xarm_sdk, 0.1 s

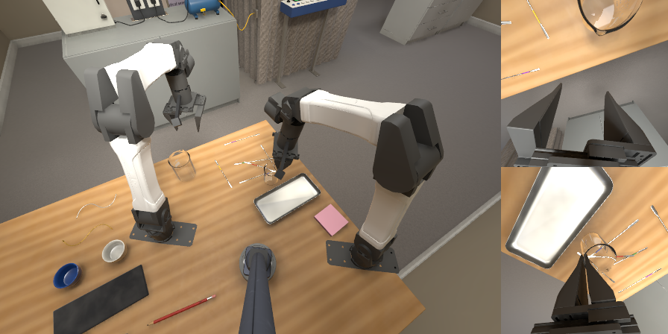R 279 -42 895, 1 9 -100, 1 100 9, 4. L 396 296 935, 2 2 -100, -6 100 2, 75. Camera -90 9 1453, 55 7 -83, 12 -99 0
right.set_servo_cartesian([279.3, -42.0, 895.5, 174.7, 0.2, 179.2])
right.set_gripper_position(45)
left.set_servo_cartesian([396.3, 295.8, 934.5, 179.0, 1.0, -176.5])
left.set_gripper_position(850)

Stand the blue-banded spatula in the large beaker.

right.set_servo_cartesian([277.3, -43.2, 890.4, 175.0, 0.2, 179.2])
right.set_gripper_position(0)
